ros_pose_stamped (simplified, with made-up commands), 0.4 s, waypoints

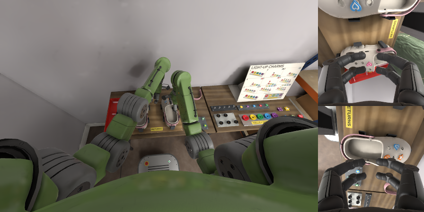R 451 -141 150, 0 0 -100, 99 17 0, 22, tips 18 -19 131, 18 19 131, -18 19 131, -18 -19 131. L 508 7 149, -30 29 -91, -95 1 31, 22, tips 18 19 131, 18 -19 131, -18 -19 131, -18 19 130. Base. Head -5 60. Camera 100 -6 776, 50 -4 -87, -9 -100 0
right_pose: {position: {x: 0.4512, y: -0.1407, z: 0.1499}, orientation: {x: 0.646, y: 0.763, z: 0.000, w: 0.002}}
right_gripper: {position: 0.0216}
right_thumb: {thumb_x: 0.0181, thumb_y: -0.0191, thumb_z: 0.1308}
right_index: {index_x: 0.0184, index_y: 0.0185, index_z: 0.1307}
right_middle: {middle_x: -0.0184, middle_y: 0.0187, middle_z: 0.1308}
right_ring: {ring_x: -0.0184, ring_y: -0.0189, ring_z: 0.1308}
left_pose: {position: {x: 0.5083, y: 0.0066, z: 0.1490}, orientation: {x: 0.673, y: -0.709, z: -0.211, w: 0.008}}
left_gripper: {position: 0.0217}
left_thumb: {thumb_x: 0.0181, thumb_y: 0.0188, thumb_z: 0.1307}
left_index: {index_x: 0.0184, index_y: -0.0189, index_z: 0.1306}
left_middle: {middle_x: -0.0184, middle_y: -0.0191, middle_z: 0.1309}
left_ring: {ring_x: -0.0184, ring_y: 0.0187, ring_z: 0.1304}
base: {forward: 0.0000, left: 0.0000, turn_left: 0.000}
head: {pan: -0.086, tilt: 1.047}

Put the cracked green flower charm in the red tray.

right_pose: {position: {x: 0.4513, y: -0.1410, z: 0.1499}, orientation: {x: 0.646, y: 0.763, z: 0.000, w: 0.002}}
right_gripper: {position: 0.0223}
right_thumb: {thumb_x: 0.0181, thumb_y: -0.0190, thumb_z: 0.1308}
right_index: {index_x: 0.0184, index_y: 0.0195, index_z: 0.1305}
right_middle: {middle_x: -0.0184, middle_y: 0.0185, middle_z: 0.1309}
right_ring: {ring_x: -0.0184, ring_y: -0.0187, ring_z: 0.1310}
left_pose: {position: {x: 0.5083, y: 0.0062, z: 0.1489}, orientation: {x: 0.673, y: -0.709, z: -0.211, w: 0.008}}
left_gripper: {position: 0.0222}
left_thumb: {thumb_x: 0.0181, thumb_y: 0.0195, thumb_z: 0.1310}
left_index: {index_x: 0.0184, index_y: -0.0190, index_z: 0.1306}
left_middle: {middle_x: -0.0184, middle_y: -0.0192, middle_z: 0.1308}
left_ring: {ring_x: -0.0184, ring_y: 0.0188, ring_z: 0.1303}
base: {forward: 0.0000, left: -0.0932, turn_left: 0.000}
head: {pan: -0.083, tilt: 1.046}
